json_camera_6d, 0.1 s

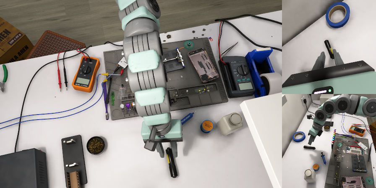R 88 187 773, 23 68 70, -97 9 23, 31. Base. Camera 864, 0 -38 -93
{"arm": {"position": [0.088, 0.187, 0.773], "rotation": [-0.090, 0.731, -0.676, -0.968, 0.094, 0.231], "gripper": 0.031}, "base": [0.000, 0.000, 0.000]}

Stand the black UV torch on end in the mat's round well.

{"arm": {"position": [0.095, 0.186, 0.772], "rotation": [0.041, 0.719, -0.694, -0.988, 0.133, 0.080], "gripper": 0.046}, "base": [0.000, 0.000, 0.000]}
